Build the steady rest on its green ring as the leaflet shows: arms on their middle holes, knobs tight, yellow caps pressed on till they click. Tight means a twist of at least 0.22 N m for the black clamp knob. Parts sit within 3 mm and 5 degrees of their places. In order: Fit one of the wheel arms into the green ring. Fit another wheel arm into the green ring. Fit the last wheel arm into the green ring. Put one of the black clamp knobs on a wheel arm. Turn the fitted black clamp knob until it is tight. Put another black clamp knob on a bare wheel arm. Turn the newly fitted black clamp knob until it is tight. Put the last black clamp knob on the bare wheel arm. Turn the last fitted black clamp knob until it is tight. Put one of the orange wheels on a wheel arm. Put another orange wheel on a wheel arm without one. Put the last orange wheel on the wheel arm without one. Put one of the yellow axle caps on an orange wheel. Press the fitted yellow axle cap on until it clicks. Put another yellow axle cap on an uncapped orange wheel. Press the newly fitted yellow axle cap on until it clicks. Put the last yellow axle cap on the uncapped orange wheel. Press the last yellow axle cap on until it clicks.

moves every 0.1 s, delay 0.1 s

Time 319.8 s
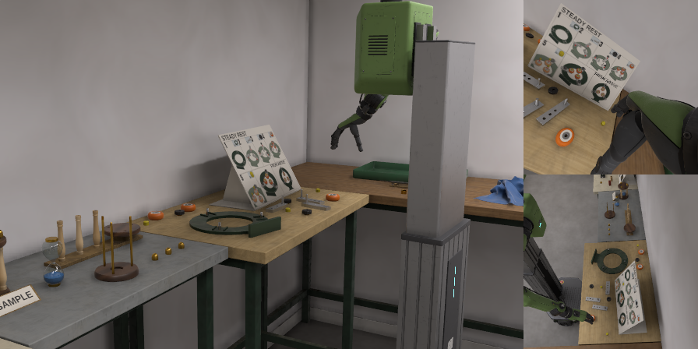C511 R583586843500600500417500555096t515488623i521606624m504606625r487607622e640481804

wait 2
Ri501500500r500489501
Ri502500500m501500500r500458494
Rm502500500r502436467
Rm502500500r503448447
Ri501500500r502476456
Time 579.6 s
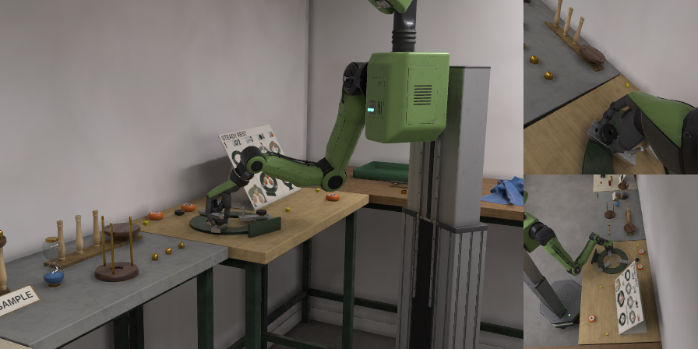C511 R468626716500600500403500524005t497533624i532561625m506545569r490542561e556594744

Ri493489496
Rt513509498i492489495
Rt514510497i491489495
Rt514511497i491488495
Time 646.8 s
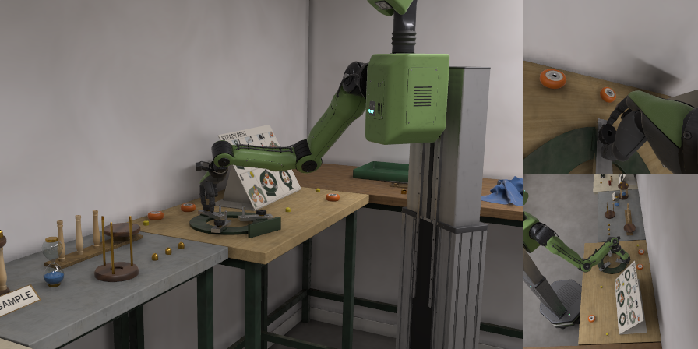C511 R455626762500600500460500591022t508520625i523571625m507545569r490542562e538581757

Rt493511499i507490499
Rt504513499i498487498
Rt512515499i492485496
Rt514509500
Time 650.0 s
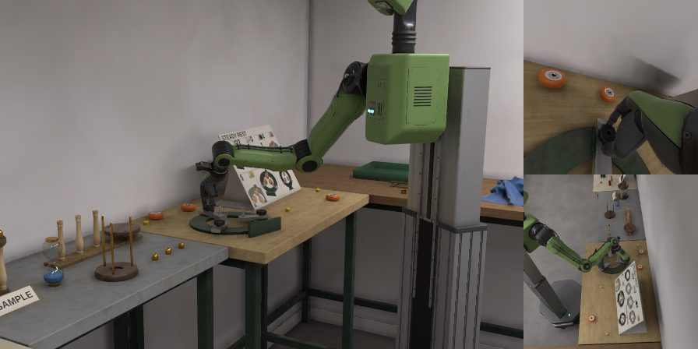C511 R455626762500600500460500591016t510524625i520566626m507545569r490542562e538581757

Rt504499500i497503500
Rt502496500i499505500
Rt500496500i500505500
Rt494498500i506503500
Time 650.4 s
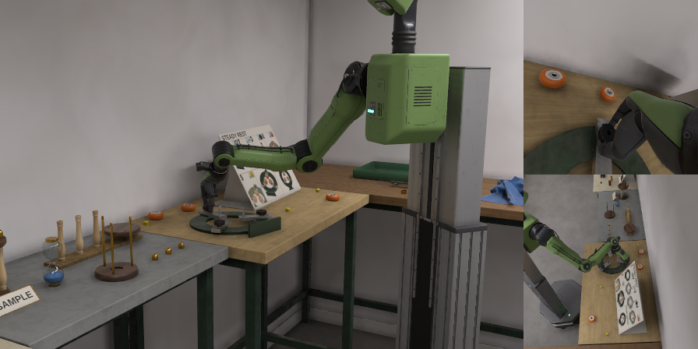C511 R455626762500600500460500591021t516521625i515569625m507545569r490542562e538581757

Rt485503500i513498500
Rt481508500i518493500
Rt485510500i513491500
Rt495511499i505490499
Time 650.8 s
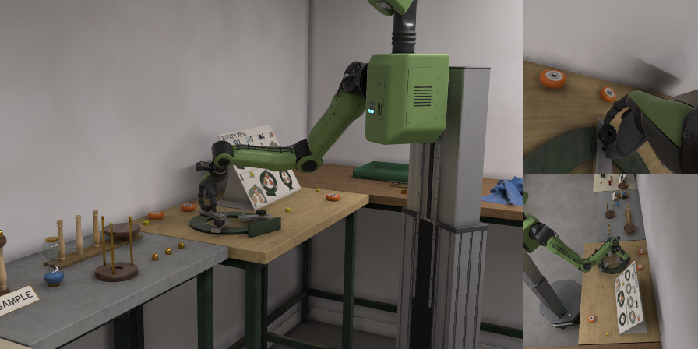C511 R455626762500600500460500591017t500524625i530567626m507545569r490542562e538581757

Rt506514499i496487497
Rt512515498i492485495
Rt514509499i492488496
hold
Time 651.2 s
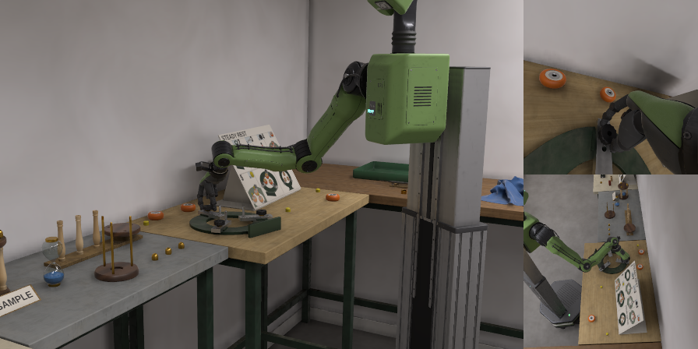C511 R455626762500600500460500592005t499533624i533560625m507545569r490542562e538581757

Rt513508499i491489496
Rt514509498i491489495
Rt514510497i490489495
Rt515512497i491488495
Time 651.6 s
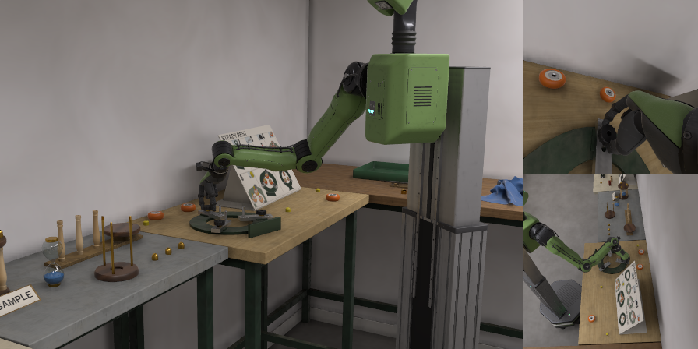C511 R455626762500600500460500591011t503528625i528563625m507545569r490542562e538581757

Rt515514496i492487495
Rt513515495i494486495
Rt511517495
Rt505500499i497501500
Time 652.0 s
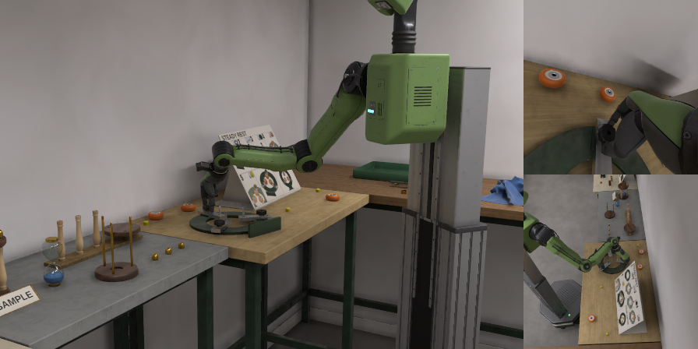C511 R455626762500600500460500591017t513524625i516566625m507545569r490542562e538581757

Rt503497499i499505500
Rt502496499i499506500
Rt497498500i503504500
Rt488501500i510500500
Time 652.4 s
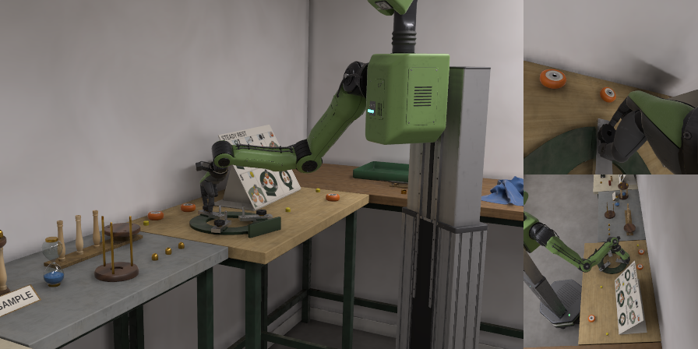C511 R455626762500600500460500591022t517520624i514571625m507545569r490542562e538581757

Rt482506500i517494500
Rt482509500i516491500
Rt491510500i509491499
Rt502512500i499488498
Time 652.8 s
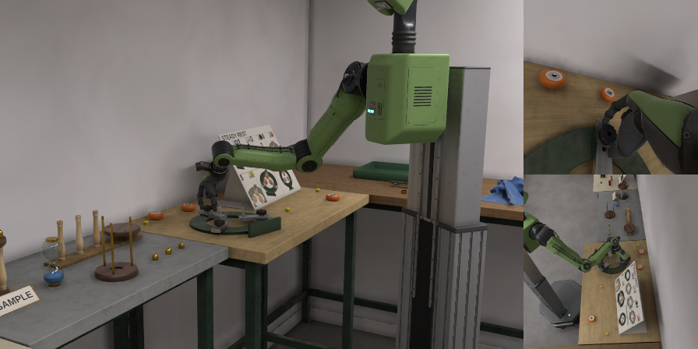C511 R455626762500600500460500591014t497526624i532565625m507545569r490542562e538581757

Rt511515499i493486496
Rt511514499i491485496
Rt513509500i492488497
Rt513508499i492489496
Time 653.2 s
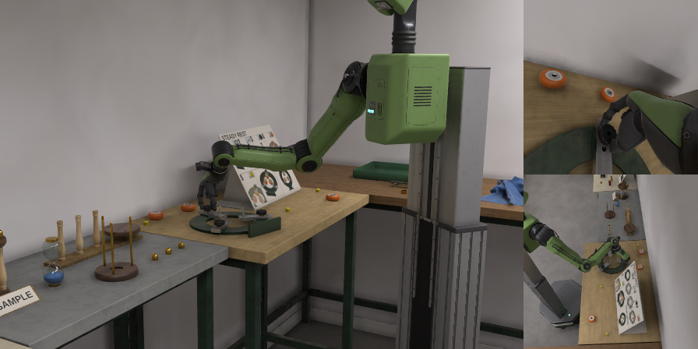C511 R455626762500600500460500592005t499532624i532561625m507545569r490542562e538581757

Rt514509498i491489495
Rt514510497i491488495
Rt514511497i491488495
Rt515513496i492487495
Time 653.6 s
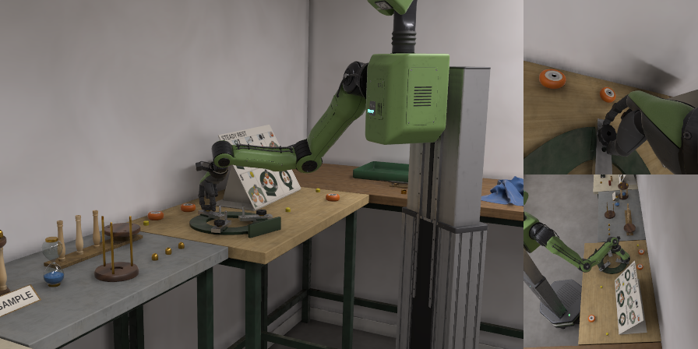C511 R455626762500600500460500591012t504527625i526564626m507545569r490542562e538581757

Rt514515496i493486495
Rt512517495
Rt510518495
Rt503499499i498503500
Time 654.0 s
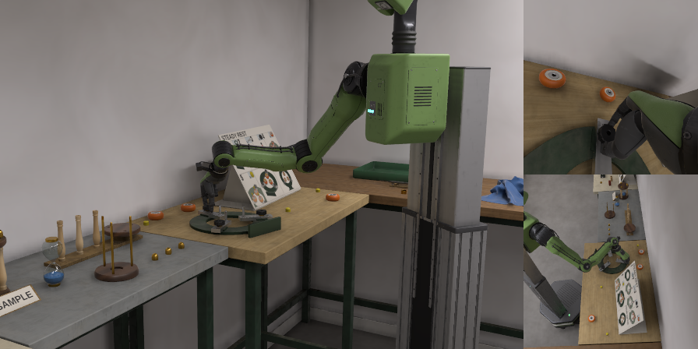C511 R455626762500600500460500591017t515523625i516566625m507545569r490542562e538581757

R499500499t502496499i499506500
Rt498496500i500506500
Rt492499500i507502500
Rt484503500i515497500
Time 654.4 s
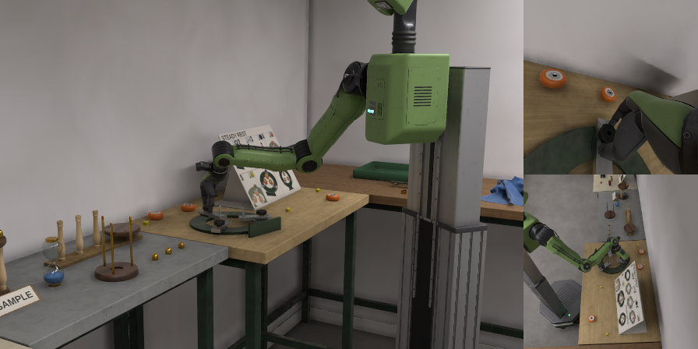C511 R455626762500600500460500591023t516520624i515572625m507545569r490542562e538582757

Rt481509500i518492500
Rt487510500i512491500
Rt498512500i503489499
R500500500t508514499i494486497
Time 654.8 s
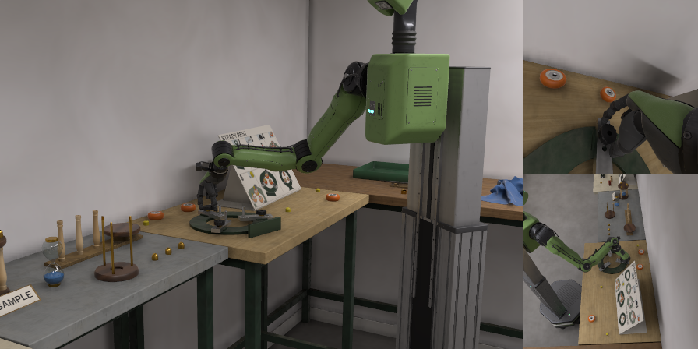C511 R455626762500600500460500591012t496528625i534564625m507545569r490542562e538581757

Rt512515498i491485495
Rt513509499i492488496
Ri492489496
Rt513508499i491489496
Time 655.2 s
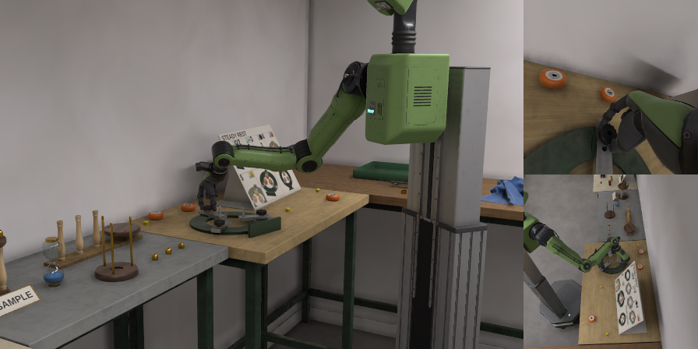C511 R455626762500600500460500591006t500532624i532561625m507545569r490542562e538582757

Rt514509498i491489495
Rt515511497i491488495
Rt515512496i492487494
Rt514514496i492487495
